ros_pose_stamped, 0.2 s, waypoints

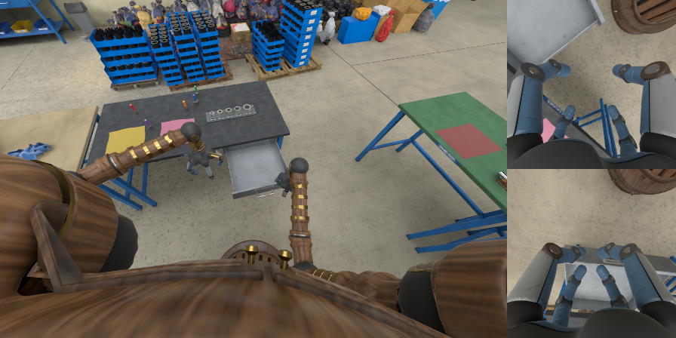R 532 -118 840, 10 2 -99, 25 97 5, 36, tips 0 -28 179, 28 0 179, 0 28 179, -28 0 179. L 534 330 948, 1 0 -100, -82 -58 0, 110, tips 0 65 179, 65 0 179, 0 -65 179, -65 0 179. Base. Camera 102 13 1744, 50 7 -86, 15 -99 0
right_pose: {position: {x: 0.5324, y: -0.1184, z: 0.8400}, orientation: {x: 0.130, y: 0.990, z: 0.019, w: 0.049}}
right_gripper: {position: 0.0360}
right_thumb: {thumb_x: 0.0000, thumb_y: -0.0277, thumb_z: 0.1790}
right_index: {index_x: 0.0279, index_y: 0.0000, index_z: 0.1787}
right_middle: {middle_x: 0.0000, middle_y: 0.0279, middle_z: 0.1787}
right_ring: {ring_x: -0.0279, ring_y: 0.0000, ring_z: 0.1787}
left_pose: {position: {x: 0.5342, y: 0.3302, z: 0.9483}, orientation: {x: 0.887, y: -0.461, z: 0.003, w: 0.000}}
left_gripper: {position: 0.1100}
left_thumb: {thumb_x: 0.0000, thumb_y: 0.0649, thumb_z: 0.1788}
left_index: {index_x: 0.0645, index_y: 0.0000, index_z: 0.1791}
left_middle: {middle_x: 0.0000, middle_y: -0.0647, middle_z: 0.1788}
left_ring: {ring_x: -0.0645, ring_y: 0.0000, ring_z: 0.1791}
base: {forward: 0.0000, left: 0.0000, turn_left: 0.000}

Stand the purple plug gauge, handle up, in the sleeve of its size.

right_pose: {position: {x: 0.5416, y: -0.1211, z: 0.8396}, orientation: {x: 0.152, y: 0.987, z: 0.027, w: 0.051}}
right_gripper: {position: 0.0359}
right_thumb: {thumb_x: 0.0000, thumb_y: -0.0279, thumb_z: 0.1792}
right_index: {index_x: 0.0280, index_y: 0.0000, index_z: 0.1794}
right_middle: {middle_x: 0.0000, middle_y: 0.0280, middle_z: 0.1794}
right_ring: {ring_x: -0.0280, ring_y: 0.0000, ring_z: 0.1794}
left_pose: {position: {x: 0.5342, y: 0.3303, z: 0.9482}, orientation: {x: 0.887, y: -0.461, z: 0.003, w: 0.000}}
left_gripper: {position: 0.1102}
left_thumb: {thumb_x: 0.0000, thumb_y: 0.0650, thumb_z: 0.1789}
left_index: {index_x: 0.0643, index_y: 0.0000, index_z: 0.1794}
left_middle: {middle_x: 0.0000, middle_y: -0.0645, middle_z: 0.1793}
left_ring: {ring_x: -0.0643, ring_y: 0.0000, ring_z: 0.1794}
